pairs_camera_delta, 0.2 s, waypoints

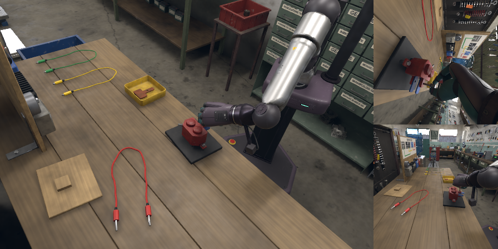R 63 -24 926, -23 -11 97, -97 8 -22, 2, tips 16 35 125, 16 58 125, 7 45 63, -10 43 57, -22 42 51. Base. Camera 741, 9 -70 -71

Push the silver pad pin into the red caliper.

position x=+0 y=-4 z=-4 rotation rx=-1.9 ry=+0.1 rz=+0.4 grip=-1 thumb thumb_x=+0 thumb_y=-1 thumb_z=+0 index index_x=+0 index_y=+1 index_z=+0 middle middle_x=+0 middle_y=+0 middle_z=+0 ring ring_x=+0 ring_y=+0 ring_z=+0 little little_x=+0 little_y=+0 little_z=+0 | base forward=+0 left=+0 turn_left=+0.0
